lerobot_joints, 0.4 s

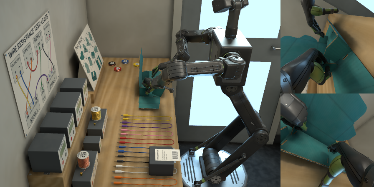R joints 62 52 -92 140 14 -98 99, 391 -184 55, 18 -5 -98, 96 -23 19, 96, tips 7 -29 114, 21 106 124, 4 100 124, -13 107 121, -29 104 102. L joints 98 21 -132 102 -22 -14 82, 496 -35 36, 52 -18 -83, 4 98 -19, 0, tips 18 -36 106, 19 -51 106, 6 -45 63, -10 -43 56, -22 -42 51. Torso joints 448. Base. Camera 486 1631 1051, 2 -85 -53, -100 -3 0
{"right_j1.pos": 62.4, "right_j2.pos": 51.7, "right_j3.pos": -91.6, "right_j4.pos": 139.8, "right_j5.pos": 14.3, "right_j6.pos": -98.3, "right_j7.pos": 99.1, "right_grip.pos": 100, "right_thumb_x.pos": 6.9, "right_thumb_y.pos": -29.1, "right_thumb_z.pos": 114.1, "right_index_x.pos": 20.8, "right_index_y.pos": 105.8, "right_index_z.pos": 124.2, "right_middle_x.pos": 4.1, "right_middle_y.pos": 99.7, "right_middle_z.pos": 123.7, "right_ring_x.pos": -12.7, "right_ring_y.pos": 106.5, "right_ring_z.pos": 121.1, "right_little_x.pos": -28.6, "right_little_y.pos": 104.4, "right_little_z.pos": 102.2, "left_j1.pos": 97.8, "left_j2.pos": 21.5, "left_j3.pos": -131.8, "left_j4.pos": 101.6, "left_j5.pos": -21.6, "left_j6.pos": -14.1, "left_j7.pos": 82.4, "left_grip.pos": 0, "left_thumb_x.pos": 17.5, "left_thumb_y.pos": -36.2, "left_thumb_z.pos": 106.0, "left_index_x.pos": 19.5, "left_index_y.pos": -50.6, "left_index_z.pos": 106.3, "left_middle_x.pos": 6.2, "left_middle_y.pos": -44.9, "left_middle_z.pos": 62.7, "left_ring_x.pos": -10.5, "left_ring_y.pos": -43.2, "left_ring_z.pos": 55.5, "left_little_x.pos": -22.0, "left_little_y.pos": -41.8, "left_little_z.pos": 50.7, "t1.pos": 447.6, "forward.pos": 0.0, "left.pos": 0.0, "turn_left.pos": 0.0}

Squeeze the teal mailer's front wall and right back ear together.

{"right_j1.pos": 63.3, "right_j2.pos": 61.2, "right_j3.pos": -94.2, "right_j4.pos": 141.3, "right_j5.pos": 5.5, "right_j6.pos": -91.8, "right_j7.pos": 98.6, "right_grip.pos": 100, "right_thumb_x.pos": 6.9, "right_thumb_y.pos": -30.0, "right_thumb_z.pos": 114.0, "right_index_x.pos": 20.7, "right_index_y.pos": 105.7, "right_index_z.pos": 124.3, "right_middle_x.pos": 4.1, "right_middle_y.pos": 104.5, "right_middle_z.pos": 125.5, "right_ring_x.pos": -12.7, "right_ring_y.pos": 106.5, "right_ring_z.pos": 121.1, "right_little_x.pos": -28.6, "right_little_y.pos": 104.5, "right_little_z.pos": 102.2, "left_j1.pos": 96.7, "left_j2.pos": 21.4, "left_j3.pos": -131.4, "left_j4.pos": 100.8, "left_j5.pos": -22.1, "left_j6.pos": -13.8, "left_j7.pos": 82.3, "left_grip.pos": 0, "left_thumb_x.pos": 22.6, "left_thumb_y.pos": -50.8, "left_thumb_z.pos": 98.9, "left_index_x.pos": 23.6, "left_index_y.pos": -35.9, "left_index_z.pos": 93.9, "left_middle_x.pos": 6.2, "left_middle_y.pos": -44.8, "left_middle_z.pos": 62.8, "left_ring_x.pos": -10.7, "left_ring_y.pos": -43.5, "left_ring_z.pos": 55.3, "left_little_x.pos": -21.4, "left_little_y.pos": -41.0, "left_little_z.pos": 50.8, "t1.pos": 448.8, "forward.pos": -0.1, "left.pos": 0.0, "turn_left.pos": 0.0}
